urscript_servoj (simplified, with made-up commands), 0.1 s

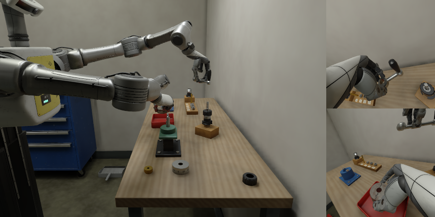R joints 78 22 -74 84 -130 38 -84, 607 235 85, -14 67 -73, 98 19 -1, 33, tips 13 17 134, 16 84 135, 7 49 67, -11 47 60. L joints 91 44 -64 64 -120 84 -121, 799 162 251, 0 0 -100, -93 -36 0, 23, tips 15 -31 134, 26 -71 136, 7 -69 135, -11 -47 60. Torso joints 708. Camera 523 -889 413, 7 96 -28, 100 -9 -3
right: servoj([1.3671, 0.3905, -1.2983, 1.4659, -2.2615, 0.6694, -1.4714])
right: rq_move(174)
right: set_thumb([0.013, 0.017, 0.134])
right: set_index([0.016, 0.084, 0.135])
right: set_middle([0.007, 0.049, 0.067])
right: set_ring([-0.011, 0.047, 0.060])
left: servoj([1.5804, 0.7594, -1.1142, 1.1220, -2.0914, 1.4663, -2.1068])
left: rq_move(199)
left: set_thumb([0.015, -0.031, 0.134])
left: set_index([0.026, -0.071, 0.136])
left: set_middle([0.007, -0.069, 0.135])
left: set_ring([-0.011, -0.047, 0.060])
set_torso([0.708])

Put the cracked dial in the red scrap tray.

right: servoj([1.3522, 0.3850, -1.3017, 1.4599, -2.2857, 0.6544, -1.4700])
right: rq_move(211)
right: set_thumb([0.013, 0.042, 0.129])
right: set_index([0.019, 0.060, 0.130])
right: set_middle([0.007, 0.049, 0.068])
right: set_ring([-0.011, 0.046, 0.060])
left: servoj([1.5816, 0.7603, -1.1135, 1.1243, -2.0908, 1.4679, -2.1056])
left: rq_move(236)
left: set_thumb([0.015, -0.053, 0.127])
left: set_index([0.024, -0.057, 0.131])
left: set_middle([0.007, -0.060, 0.132])
left: set_ring([-0.011, -0.046, 0.061])
